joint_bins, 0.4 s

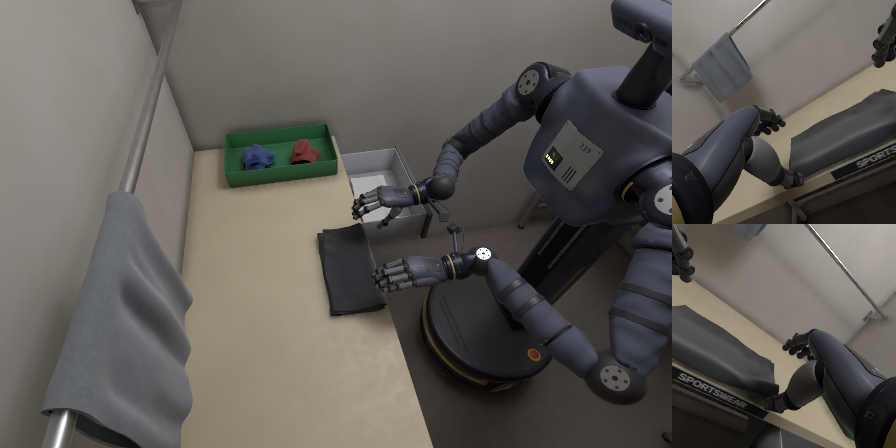R joints 18 25 -48 117 -33 -65 62, 557 -96 879, 64 -2 -77, 77 0 64, 82, tips 15 -2 124, 21 95 126, 4 96 125, -13 96 121, -27 95 107. L joints 41 42 -75 119 -27 -68 90, 557 107 877, 64 -10 -76, -77 -1 -64, 82, tips 15 2 124, 21 -95 125, 4 -95 125, -13 -96 122, -28 -97 106. Torso joints 665. Base. Camera 779 529 1636, -13 -63 -76, -98 20 0

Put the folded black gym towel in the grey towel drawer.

105 127 123 102 59 161 181 218 128 128 128 128 128 128 128 128 128 128 128 128 128 128 128 107 122 115 102 60 135 167 216 128 128 128 128 128 128 128 128 128 128 128 128 128 128 128 128 128 128 128
